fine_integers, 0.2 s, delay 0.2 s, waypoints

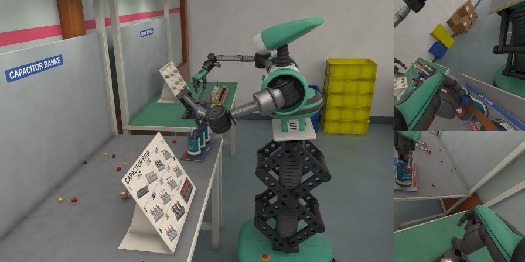R 524 -498 223, 1 0 -100, 76 65 1, 16, tips 15 25 124, 15 69 125, 6 44 74, -10 40 66, -21 39 59. L 445 -61 139, 0 -2 -100, 51 86 -2, 0, tips 7 -51 115, 23 -61 125, 6 -61 125, -10 -42 58, -22 -41 53. Base. Camera 134 1675 784, 18 -92 -36, -98 -18 -3
52390,-49824,22259,13136,28390,86,1618,1527,2522,12406,1517,6907,12521,631,4373,7417,-972,4006,6598,-2119,3935,5911,44508,-6071,13901,8313,30224,-277,0,698,-5110,11499,2341,-6097,12457,592,-6064,12459,-966,-4163,5788,-2195,-4079,5289,0,0,0

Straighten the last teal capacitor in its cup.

52375,-49686,22367,13133,28384,63,1635,1560,2556,12421,1505,6895,12516,615,4388,7373,-977,4010,6548,-2095,3928,5916,44533,-5563,13847,8381,30267,-139,3147,1198,-2110,12299,2341,-6797,12557,604,-6997,12652,-970,-4148,6224,-2112,-4008,5609,-26,-35,0
